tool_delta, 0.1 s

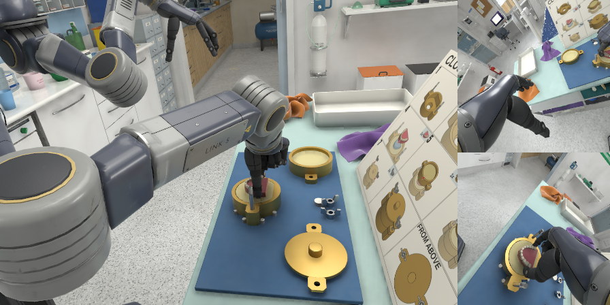R 22 373 556, -3 100 1, 19 0 98, 32, tips 15 14 124, 15 78 125, 6 45 63, -10 42 56, -22 41 51. L -115 171 866, 0 100 0, -100 0 -7, 96, tips 15 12 123, 21 -106 124, 4 -106 125, -13 -107 122, -28 -104 102. Base. Camera 433, -5 47 88, 99 11 0

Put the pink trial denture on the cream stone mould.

R500500502500500500497t499500500i500499500m500500500r500500500l501499500 L500500500 B500500500
